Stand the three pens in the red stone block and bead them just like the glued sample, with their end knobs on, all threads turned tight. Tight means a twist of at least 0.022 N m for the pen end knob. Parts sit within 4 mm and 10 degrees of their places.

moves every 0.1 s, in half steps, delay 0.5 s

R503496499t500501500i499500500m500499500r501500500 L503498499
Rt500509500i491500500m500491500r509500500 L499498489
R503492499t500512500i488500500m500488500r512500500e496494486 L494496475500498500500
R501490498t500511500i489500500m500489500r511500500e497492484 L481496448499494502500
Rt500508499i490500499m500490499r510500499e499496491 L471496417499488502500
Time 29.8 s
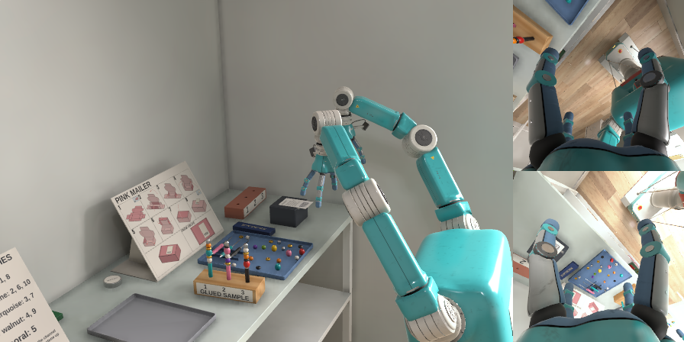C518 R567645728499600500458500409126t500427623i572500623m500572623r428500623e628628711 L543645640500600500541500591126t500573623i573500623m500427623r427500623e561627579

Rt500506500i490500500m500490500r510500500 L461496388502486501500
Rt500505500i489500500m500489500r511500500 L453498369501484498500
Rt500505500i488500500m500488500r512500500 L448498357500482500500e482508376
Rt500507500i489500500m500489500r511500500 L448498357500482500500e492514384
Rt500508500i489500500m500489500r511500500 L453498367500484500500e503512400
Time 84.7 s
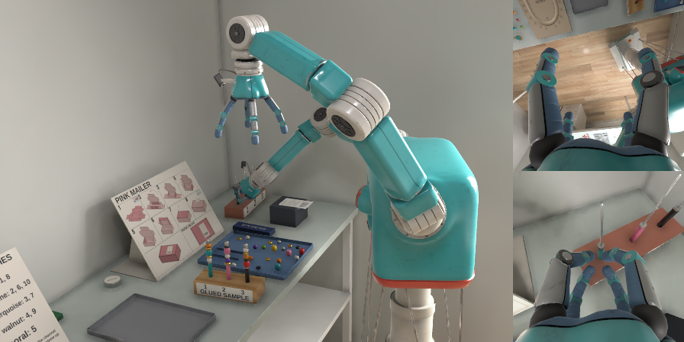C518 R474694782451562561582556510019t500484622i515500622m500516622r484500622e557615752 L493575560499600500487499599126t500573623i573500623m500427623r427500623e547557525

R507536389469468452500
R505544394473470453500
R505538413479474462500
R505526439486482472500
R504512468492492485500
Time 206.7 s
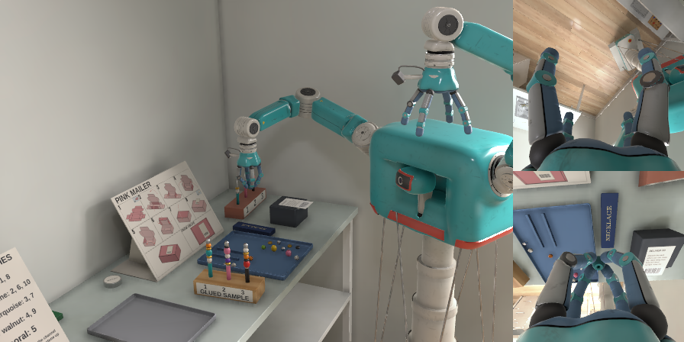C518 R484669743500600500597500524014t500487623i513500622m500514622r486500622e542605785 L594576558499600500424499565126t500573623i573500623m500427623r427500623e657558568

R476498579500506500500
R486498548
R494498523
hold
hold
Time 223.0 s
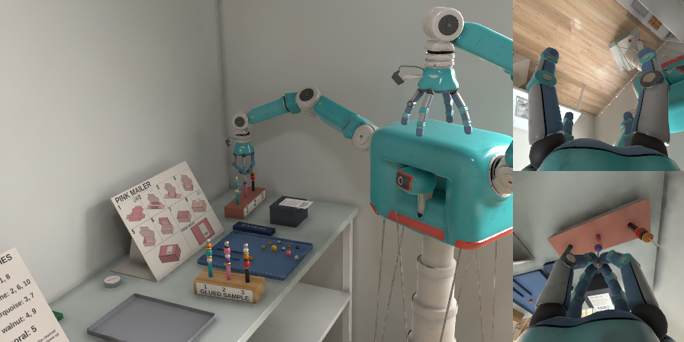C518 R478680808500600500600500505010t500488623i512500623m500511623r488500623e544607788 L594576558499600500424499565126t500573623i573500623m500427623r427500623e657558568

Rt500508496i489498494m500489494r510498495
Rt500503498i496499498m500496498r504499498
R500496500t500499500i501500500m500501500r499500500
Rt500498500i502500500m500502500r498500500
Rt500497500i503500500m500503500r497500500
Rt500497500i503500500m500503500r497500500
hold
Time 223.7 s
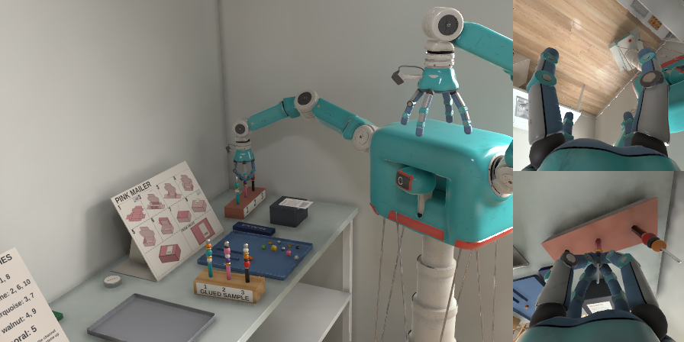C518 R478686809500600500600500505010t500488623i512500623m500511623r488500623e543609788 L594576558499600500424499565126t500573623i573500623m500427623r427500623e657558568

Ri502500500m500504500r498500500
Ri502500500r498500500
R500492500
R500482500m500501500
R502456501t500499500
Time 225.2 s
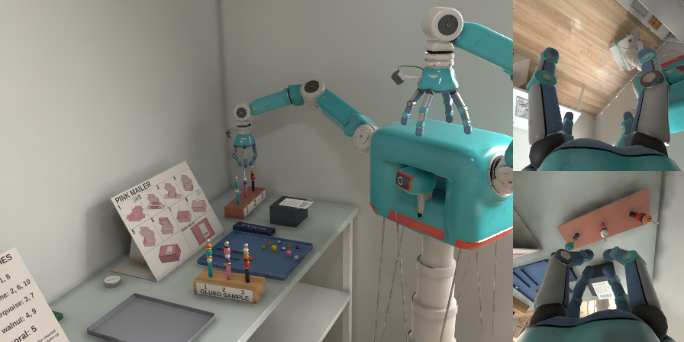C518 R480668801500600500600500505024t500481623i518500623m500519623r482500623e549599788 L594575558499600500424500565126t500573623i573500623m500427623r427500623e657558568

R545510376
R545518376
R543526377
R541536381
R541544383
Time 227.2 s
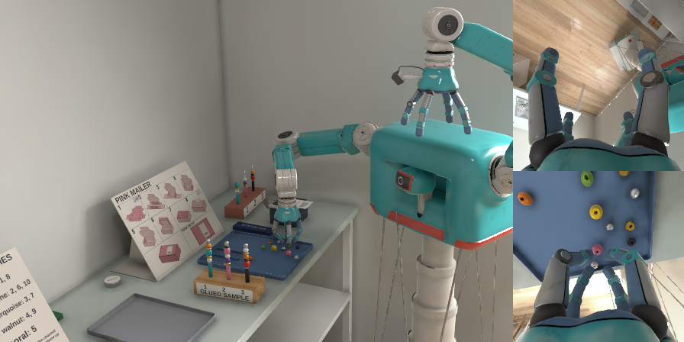C518 R516703693500600500600500505024t500481623i518500623m500519623r482500623e522642765 L594576558499600500424499565126t500573623i573500623m500427623r427500623e657558568

R503510499
R501524498
R501538498
R500542500
R502534501
R500520500t500504500i496500500m500495500r504500500
R500508500i495500500m500494500r505500500
Rt500504500i495500500
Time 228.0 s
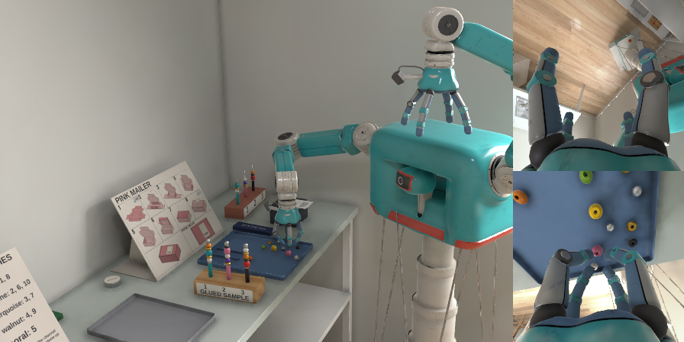C518 R516706693500600500600500506024t500481623i518500623m500519623r482500623e522644764 L594576558499600500424499565126t500573623i573500623m500427623r427500623e657558568

Rt500504500i494500500m500494499r505500500
Rt500501499i496500498m500496498r503500498
Rt500505497i491500495m500491495r509500495
Rt500509495i486500492m500486492r514500492
Rt500510495i485500491m500485491r515500492
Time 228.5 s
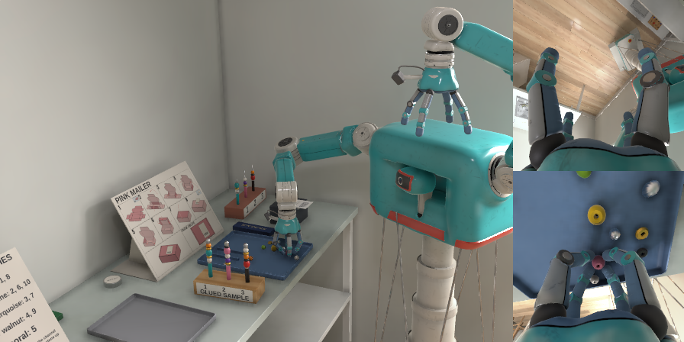C518 R516714693500600500600500505019t500484623i516500623m500516624r484500623e523648764 L594576558499600500424499565126t500573623i573500623m500427623r427500623e657558568

Rm500486492r514500493
hold
Ri486500493m500486493
hold
hold
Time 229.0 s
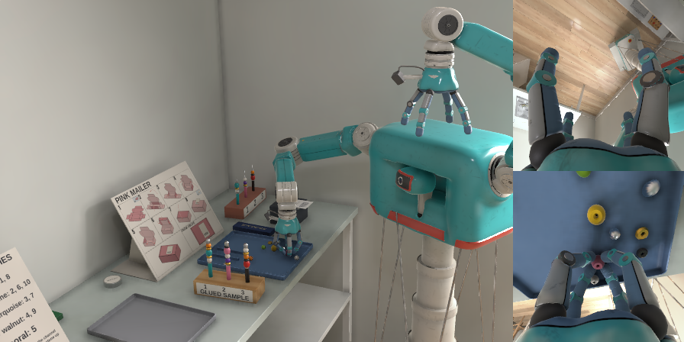C518 R516714693500600500600500505015t500485622i514500623m500513623r486500623e523648764 L594576558499600500424499565126t500573623i573500623m500427623r427500623e657558568

R500482500
R499464502
R498438506
R494420517
R485416546
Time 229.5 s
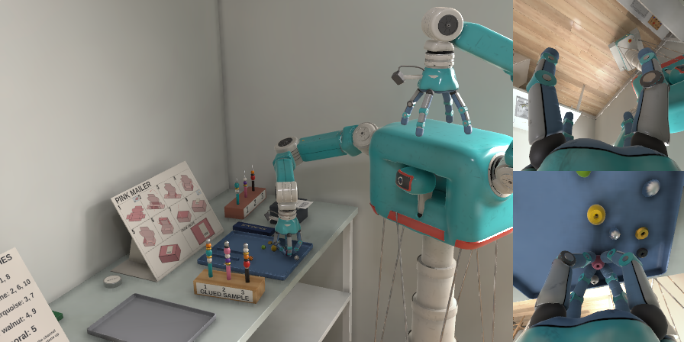C518 R516714693500600500600500505014t500486622i513500623m500513623r486500623e523648764 L594576558499600500424499565126t500573623i573500623m500427623r427500623e657558568

R475418576
R470424598
R468428605
R465434606
R462440610500502500500
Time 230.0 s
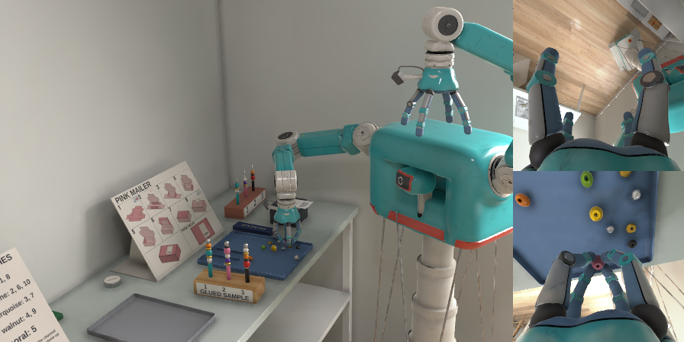C518 R515702694500600500600500505014t500486622i513500623m500513623r486500623e522641766 L594576558499600500424499565126t500573623i573500623m500427623r427500623e657558568

R461446613
R462452616
R461460620e558432504
R460468622
R460476622
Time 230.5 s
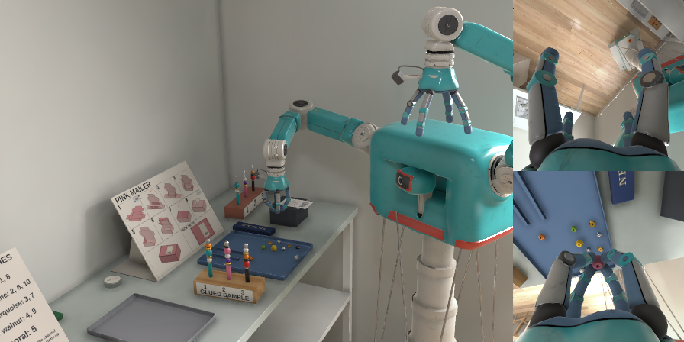C518 R507682719500600500600500506014t500486622i513500623m500513623r486500623e537614784 L594575558499600500424499565126t500573623i573500623m500427623r427500623e657558568

R459484623
R459490623
R459494623
R459496623
R460498622
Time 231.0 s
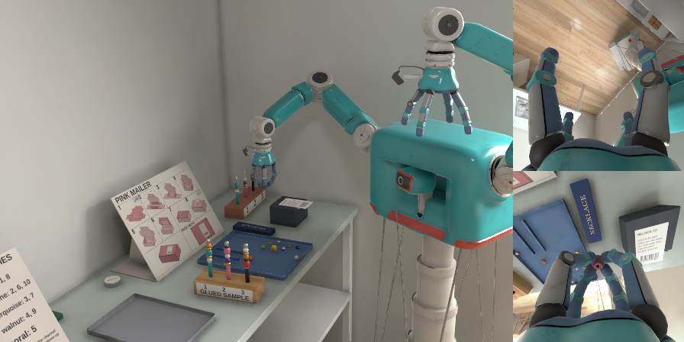C518 R497671751500600500600500505014t500486622i513500623m500513623r486500623e554591787 L594576558499600500424499565126t500573623i573500623m500427623r427500623e657558568

R462498616502502501500
R466498603
R475498576
R484498547
R493496521
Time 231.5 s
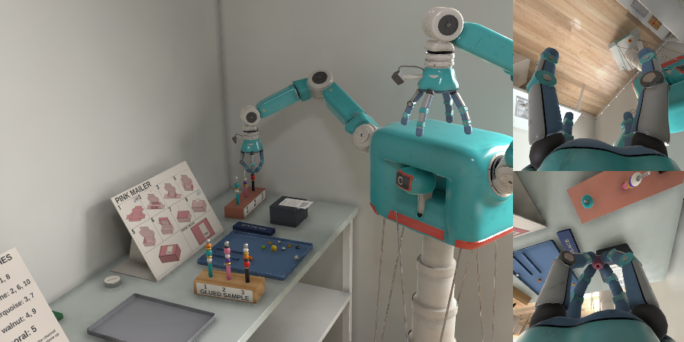C518 R486669784500600499600500505014t500486622i513500623m500513623r486500623e554592787 L594576558499600500424499565126t500573623i573500623m500427623r427500623e657558568

R498496506
hold
Ri486499492r514499493
hold
Ri486499492r514499493
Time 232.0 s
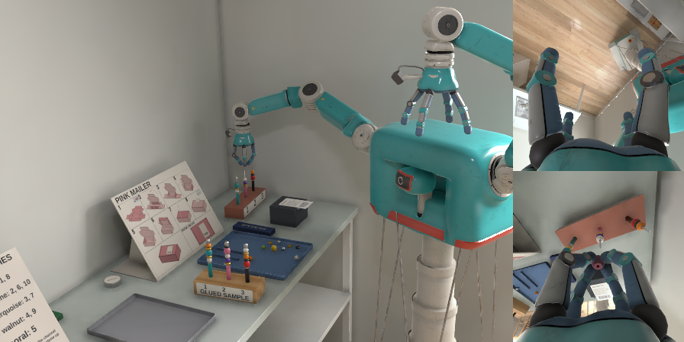C518 R478669807500600500600500504014t500486622i513500623m500513623r486500623e547602788 L594575558499600500424499565126t500573623i573500623m500427623r427500623e657558568

Ri486499493r514499493
Ri486499493r514499493
Ri486499493r514499493
Ri486499492r514499493
Ri486499492r514499493
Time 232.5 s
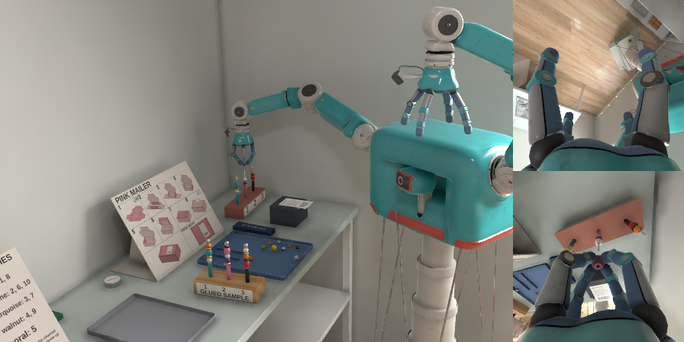C518 R478669808500600500600500504014t500486622i513500623m500513623r486500623e546603788 L594576558499600500424499565126t500573623i573500623m500427623r427500623e657558568

R501508503i486499492m499487493r514499493
R501518504i486499492r514499492
R499522504i486498492r514498492
R499518502i486498492r514498492
R502514501i486498492r514498493
R502510501i486498492r514498493
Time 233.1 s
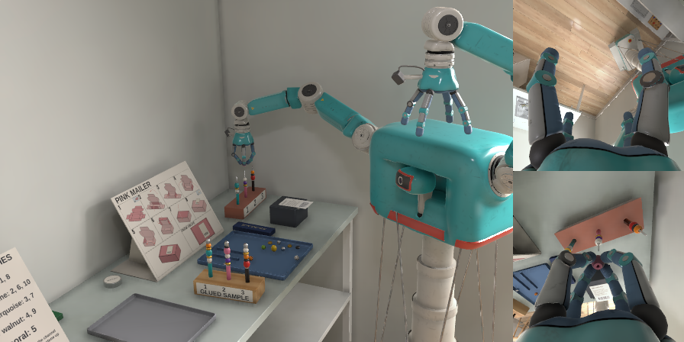C518 R478669808500600500600500504014t500486622i513500623m500513623r486500623e546603788 L594576558499600500424499565126t500573623i573500623m500427623r427500623e657558568

R502506501i486498493r514498493
Ri486498493r514498493
Ri486498493r514498493
Ri486498492m499487493r514498492
R499498502i486498492m499487493r514498492
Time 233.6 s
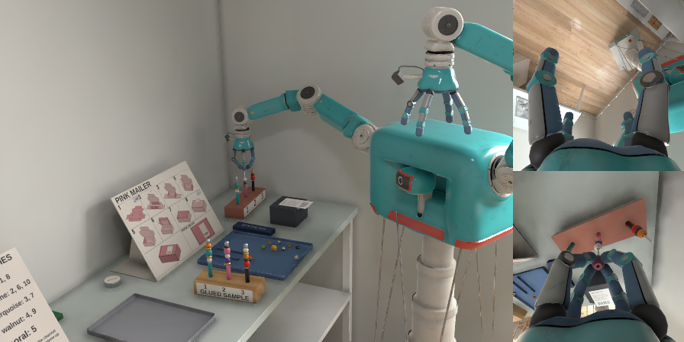C518 R478674809500600500600500504014t500486622i513500623m500513623r486500622e545605788 L594576558499600500424499565126t500573623i573500623m500427623r427500623e657558568

R499510502i486498492m499487493r514498492
R500522500i486498493m499487493r514498493
R502528501i486498493m499487493r513498493
R502526501i486498493m499487493r513498493
R500516500i486498492m499487493r514498493
Ri486498492m499487493r514498493
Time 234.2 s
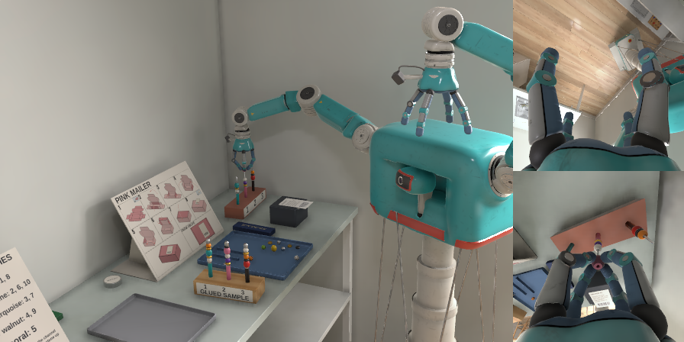C518 R477675809500600500600500504014t500486622i513500623m500513623r486500622e545605788 L594575558499600500424499565126t500573623i573500623m500427623r427500623e657558568

Ri486498492m499487493r514498493
Ri486498493m499487493r514498493
Rt500507496i489498495m499490495r511498495
Rt500502499i496499499m500496499r504499499
R502496501t500499500i501500500m500501500r499500500
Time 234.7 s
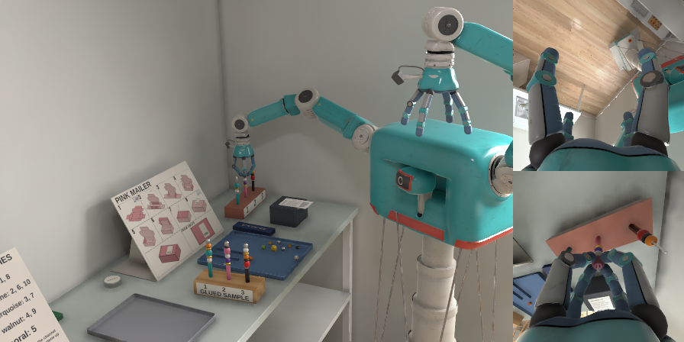C518 R477682809500600500600500504014t500486622i514500623m500513623r486500622e544608788 L594575558499600500424499565126t500573623i573500623m500427623r427500623e657558568

Rt500498500i502500500m500502500r498500500
Rt500497500i503500499m500503499r497500499
hold
Rm500502500r498500500
Rt500499500i503500500m500503500r498500500
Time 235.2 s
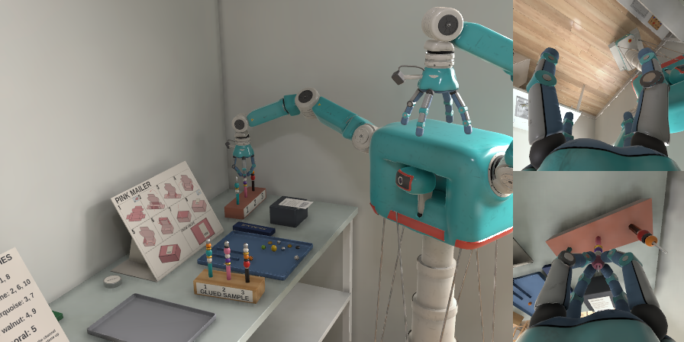C518 R477681809500600500600500504015t500485622i514500623m500514623r486500623e544608788 L594576558499600500424499565126t500573623i573500623m500427623r427500623e657558568

Rr498500501
R500494500t500499500m500503500
R500484500i501500501
R500458500r499500500
R500438500t500499501
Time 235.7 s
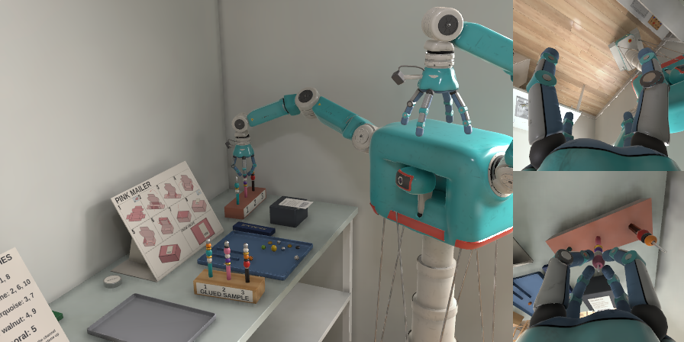C518 R477681809500600500600500504022t500482623i517500622m500517623r483500622e544608788 L594576558499600500424499565126t500573623i573500623m500427623r427500623e657558568

R502440501
R502456501
R499476502
hold
hold
hold
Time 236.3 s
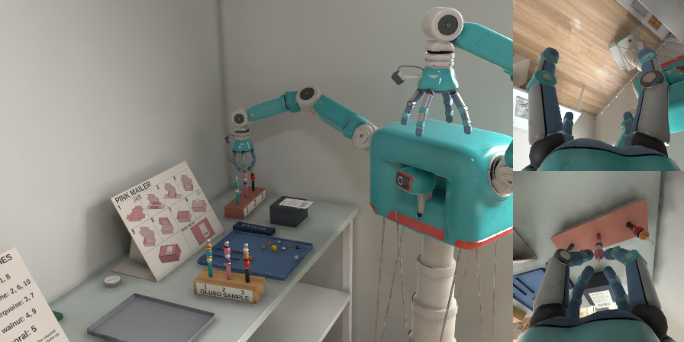C518 R477674809500600500600500504026t500481623i520500623m500520623r481500623e545605788 L594575558499600500424499565126t500573623i573500623m500427623r427500623e657558568

Ri501500500r499500500
Rt500493502i512500503m500507503r489500503
Rt500476505i537500504m500524505r465500505
Rt500458503i557500496m500542503r446500498
Rt500457498i557500488m500545498r440500487
Ri544500482m500533495
Rt500484495i525500486
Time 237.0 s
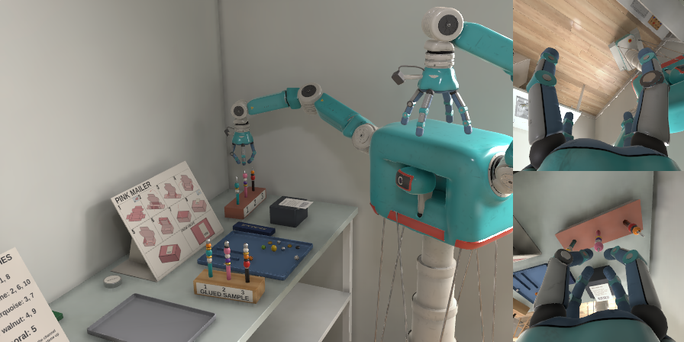C518 R477668809500600500600500504027t500480624i520500624m500520623r480500623e546603788 L594576558499600500424499565126t500573623i573500623m500427623r427500623e657558568

Ri514500490r490500493
hold
R503498499500498500500t500505500m500497500r494500494
R504498487500490500500t500513500m500488500
R509496472500480500500
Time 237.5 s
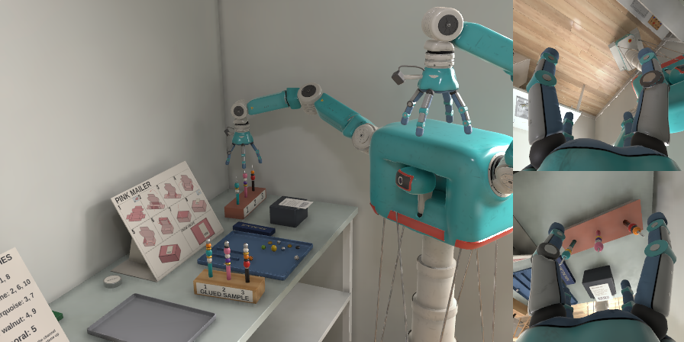C518 R477668809500600500600500504124t500431625i587500616m500569625r414500617e546603788 L594576558499600500424499565126t500573623i573500623m500427623r427500623e657558568

R516496446498464499500t500510499m500490499
R521498423498450499500t500507500m500490499
R526498409500438500500t500505500m500490500
R526498408500432500500t500505500m500489500
R526498409498432499500t500505500m500488500
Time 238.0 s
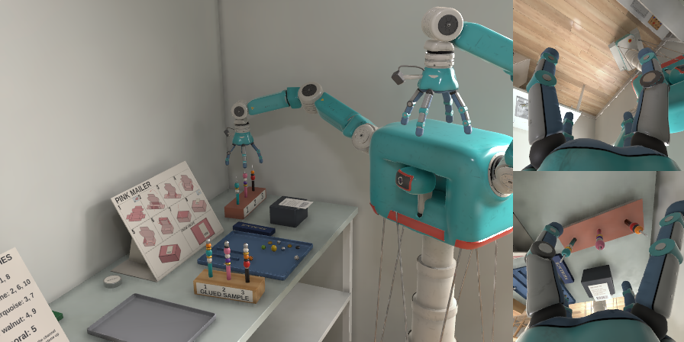C518 R478668807500600500600500509116t500436624i596500609m500565624r407500612e546603788 L594575558499600500424499565126t500573623i573500623m500427623r427500623e657558568

R522498413498432499500t500507500m500489497e511494504
R523500417498432499500t500508500m500488493
R523506417498432499500t500508500m500487489
R522512419498432499500t500508498m500488490
R522518419498432499500t500508496m500489494
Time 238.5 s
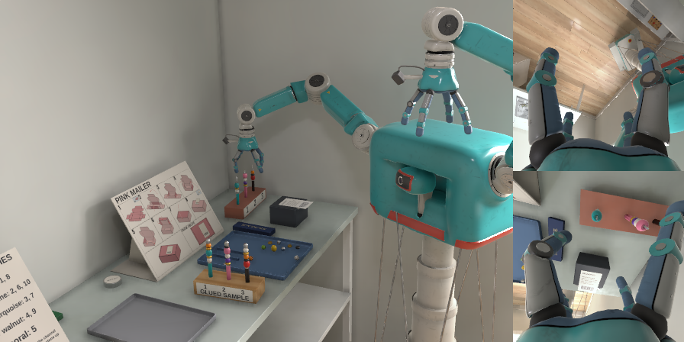C518 R484668785500600501581500558090t500446623i596500609m500550623r407500612e552594787 L594576558499600500424499565126t500573623i573500623m500427623r427500623e657558568

R522528419498432499500t500510493m500489498
R523538417498432499500t500512490m500489500
R524552413500432500500t500511492m500495500
R524566409500434500500t500508495m500495500
R526584409498442499500t500506498
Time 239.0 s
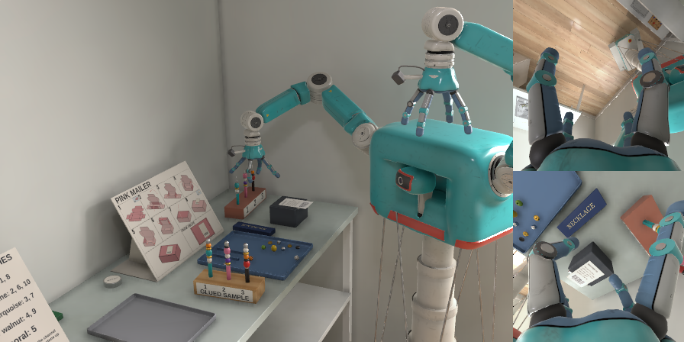C518 R489670762500600500530500595059t500458622i596500609m500530612r407500612e553594788 L594576558499600500424499565126t500573623i573500623m500427623r427500623e657558568

R525594411498448499500t500505499
R524594420498456499500t500505500
R521586429499464502500t500505500m500499499
R517562449499474502500t500503499m500496498r497500497
R510538470500484500500t500502500m500499500r496500497
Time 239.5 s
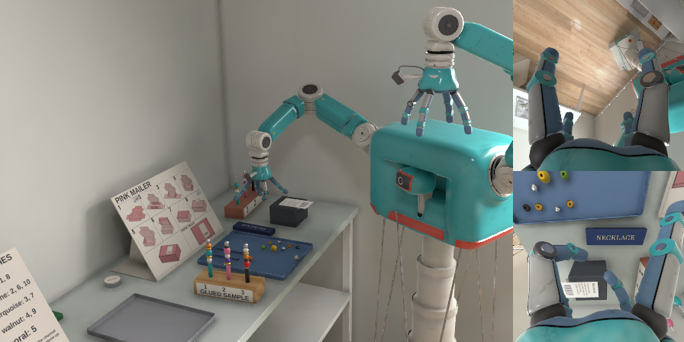C518 R495685738500600500468500595033t500473612i596500609m500520612r407500612e544603787 L594576558499600500424499565126t500573623i573500623m500427623r427500623e657558568

R504516487t500501499m500498499
R501502496500498500500t500503498i498500501m500495497r498500498
Rt500502500i500500499m500501500r497500497
Ri501500499r497500497
Rr498500498
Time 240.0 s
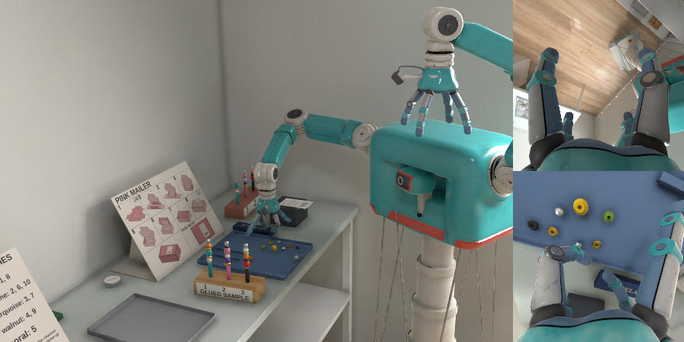C518 R500707720500600500438500578023t500480611i596500609m500517611r408500612e531625780 L594576558499600500424499565126t500573623i573500623m500427623r427500623e657558568

Rt500500501m500502501
hold
Rr498500498
Rr498500498
Rr498500498
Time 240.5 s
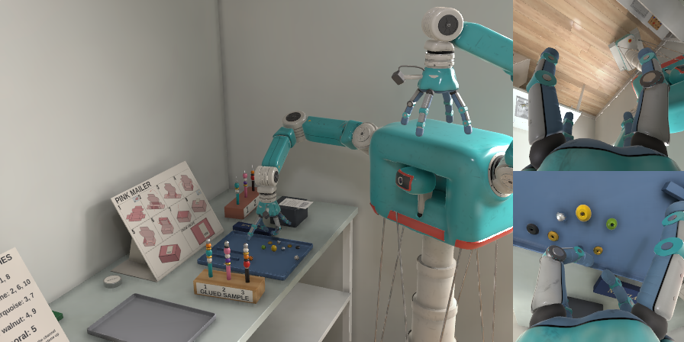C518 R500708719500600500436500577021t500482611i596500608m500516610r407500611e530628779 L594576558499600500424499565126t500573623i573500623m500427623r427500623e657558568

R502500501r498500498
R503510499
R501524496
R501536496r496500497
R501542496
R503534499e496516494
R502520501t500504500m500496501r495500496
R500506500t500505500
Rm500495500
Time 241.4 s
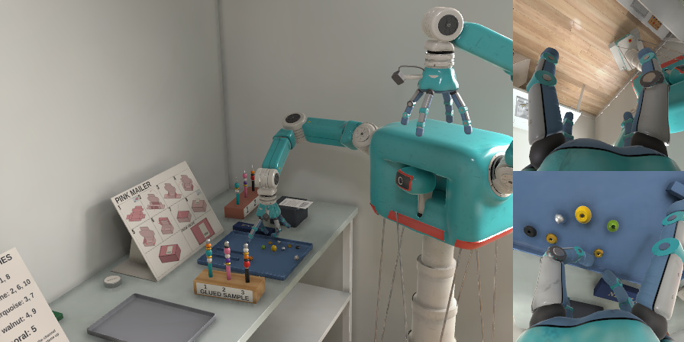C518 R500711718501600500436500577022t500482611i597500608m500517611r410500614e530630778 L594576558499600500424499565126t500573623i573500623m500427623r427500623e657558568

Rt500504500m500495500
Rt500500499m500499500
Rt500502499i498500502m500497498r500500499
Rt500502498i495500504m500495497r503500503
Rt500503498r505500504
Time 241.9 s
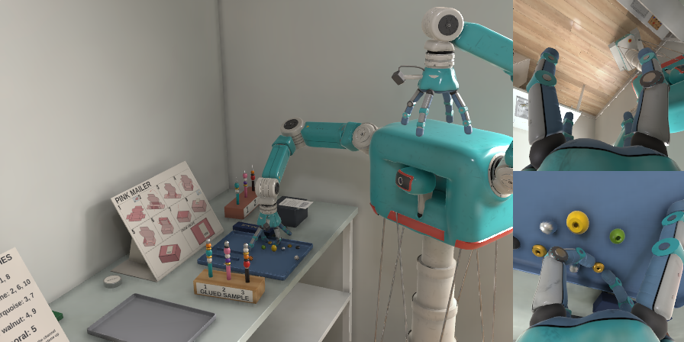C518 R500718718500600500436500577016t500485611i597500608m500515611r405500610e529634777 L594576558499600500424499565126t500573623i573500623m500427623r427500623e657558568

R502500501i495500504r505500504
Ri495500504r504500503
Rr504500503
hold
R501490503t500502499i495500504m500497498
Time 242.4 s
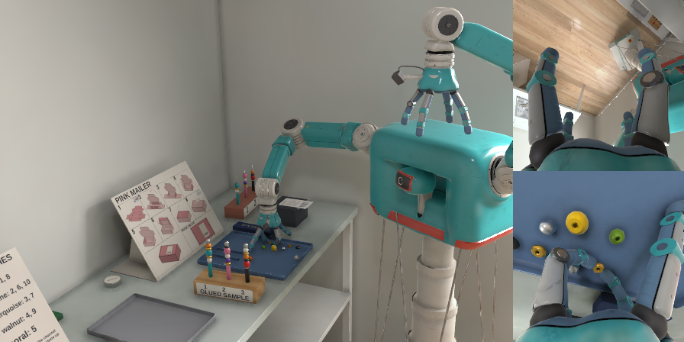C518 R500719718500600500436500577012t500487610i595500609m500513610r407500611e529634777 L594576558499600500424499565126t500573623i573500623m500427623r427500623e657558568

R501478503m500497499r501500501
R502456501t500501500i495500504m500498500r499500499
R501436504500504500500i496500503m500498499r498500498
R490414524500522500500t500502499r498500498
R481400544500540500500i499500500m500497498
